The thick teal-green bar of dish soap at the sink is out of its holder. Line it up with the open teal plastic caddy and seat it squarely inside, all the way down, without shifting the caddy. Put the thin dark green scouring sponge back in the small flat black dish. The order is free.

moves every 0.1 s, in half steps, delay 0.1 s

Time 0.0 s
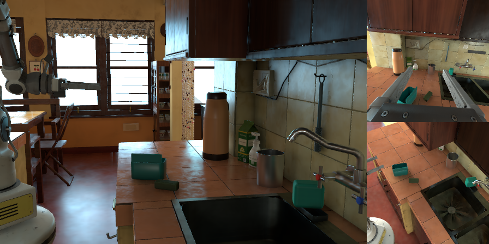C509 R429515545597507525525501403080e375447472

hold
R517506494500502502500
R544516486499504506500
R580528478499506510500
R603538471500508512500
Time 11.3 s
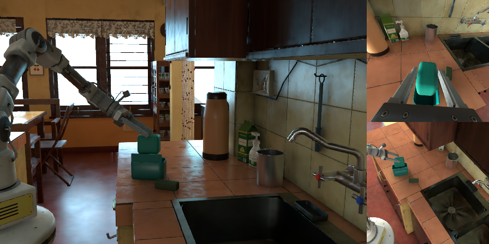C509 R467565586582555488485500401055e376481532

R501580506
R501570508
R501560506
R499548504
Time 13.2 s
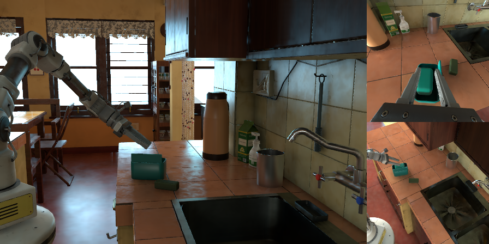C509 R467574583577563496488510401037e378480532

R517496442530494529500
R517496442530494529500
R517496442532494527500
R519496442530496527500
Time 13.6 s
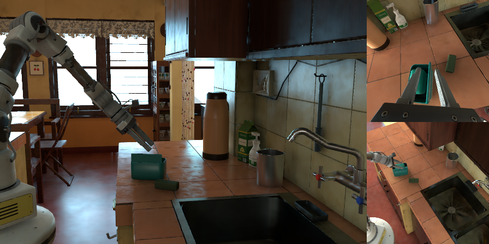C509 R470574572565575513488527405037e384468519

R519498442530496529500
R519502442530494529500
R519506442530494527500
R516512444529494524500
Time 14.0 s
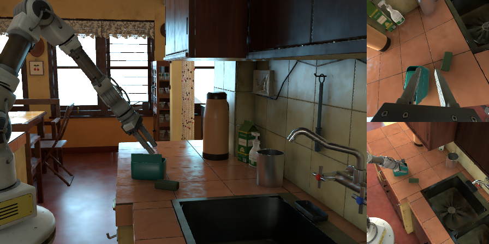C509 R473574561551581531485543411037e395460505

R516516446529496524500
R519528442528494526500e598498413
R519540440530494527500e598510426
R517552438528494526500
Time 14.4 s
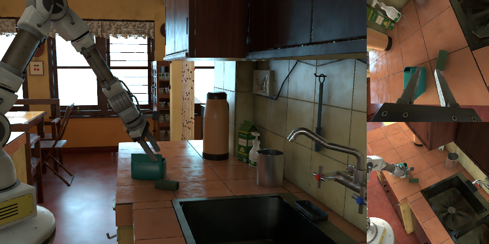C509 R477578550537580547480556420037e412459490

R519554440527496524500
R514548449521496519500
R512536463516498515500
R505520479509498509500
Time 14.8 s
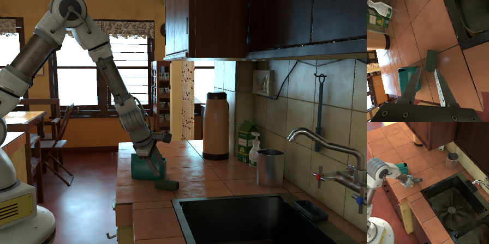C509 R479587541525576560474565429037e425464484

hold
hold
hold
hold
hold
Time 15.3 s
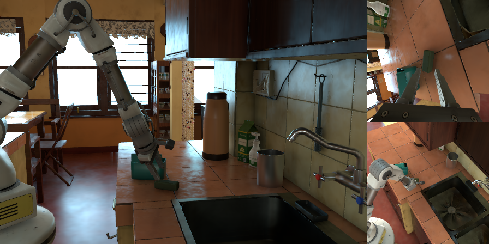C509 R479588540523576561473565429037e427465483

hold
R508518513
R516538529
R520556541
R520556541
R515546535
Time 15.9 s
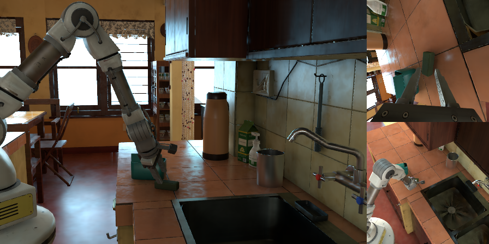C509 R482594544523576561473565429037e432470487

R510534526
R506518515
hold
hold
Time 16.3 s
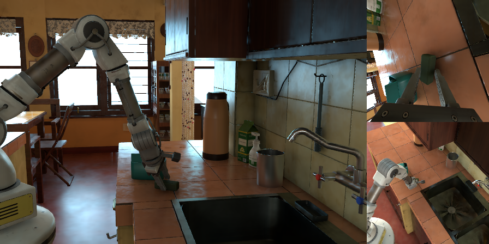C509 R484601550523576561473565429037e436476492

R500498498500500500476
R500500500
R500500500
hold
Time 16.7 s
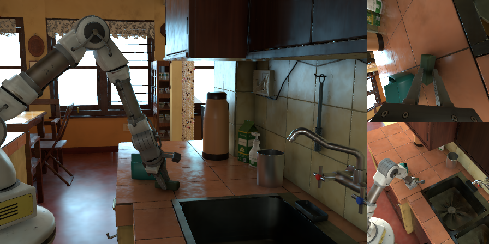C509 R484601549523576561473565429017e436476492

hold
hold
R499472496
R501444490500502498500
R520420477502508498500
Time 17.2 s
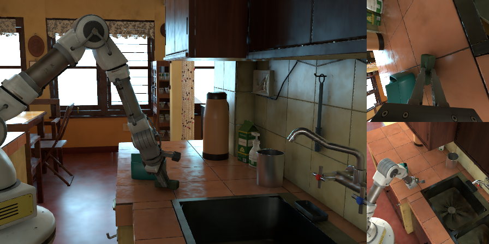C509 R484596549524576561473566429014e434473490

R543424466502514498500
R579446455502522498500
R600472450502528498500
R615492448502532498500
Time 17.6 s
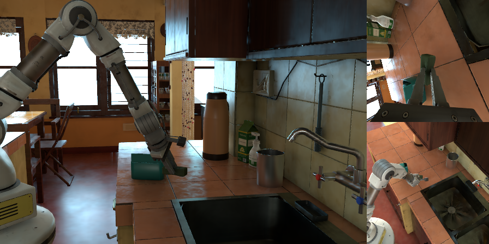C509 R493586543531575559467567433014e430468484

R619496447503532496500
R619496447503532494500
R619496445503532496500
R615496446503532496500
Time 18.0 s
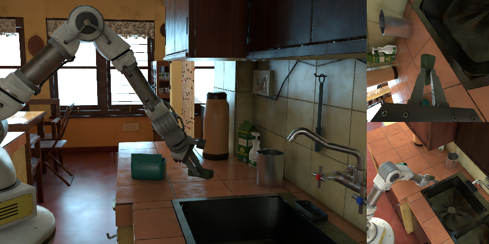C509 R518585531545573552454569444014e437473482

R617496445503534496500
R615496446503534494500
R617496445503534494500
R617494445503532494500
